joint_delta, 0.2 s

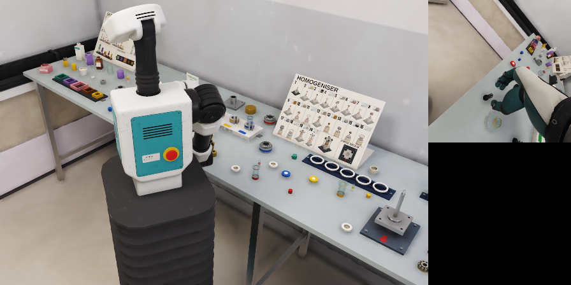R joints 22 4 106 29 -98 -34, 501 -173 81, 0 0 -100, 71 71 0, 33, tips 15 23 124, 23 71 125, 7 71 126, -10 40 66, -22 39 59. Torso joints 391. Base. Camera -1029 191 1017, 78 -30 -55, -35 -94 2

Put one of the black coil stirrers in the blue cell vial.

R489498489497520489496t500503500i500495500m500495500r500500500l500500500 B500500500
